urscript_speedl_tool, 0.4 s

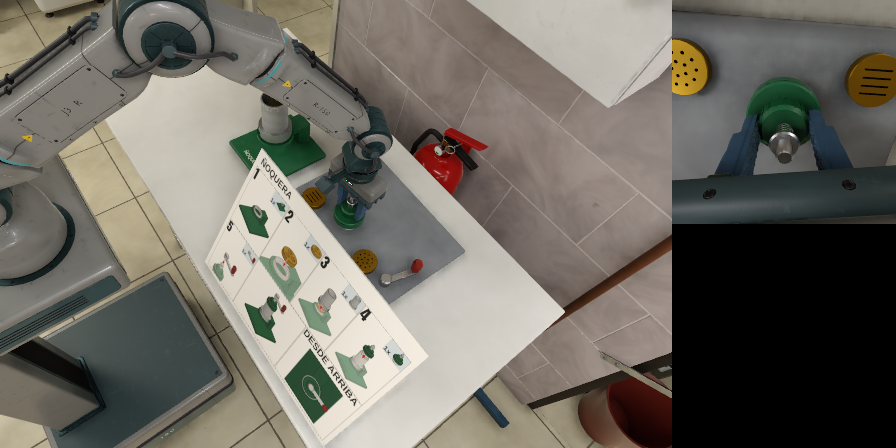R 104 771 511, -1 100 0, -70 0 71, 41. Base. Camera 841, 8 85 52, 100 -9 0

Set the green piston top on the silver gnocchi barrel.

speedl(in_tool([-0.002, 0.058, -0.098, 0.01, 0.00, -1.02]), a=5)
rq_move(252)
set_base([0.000, 0.000, 0.000])
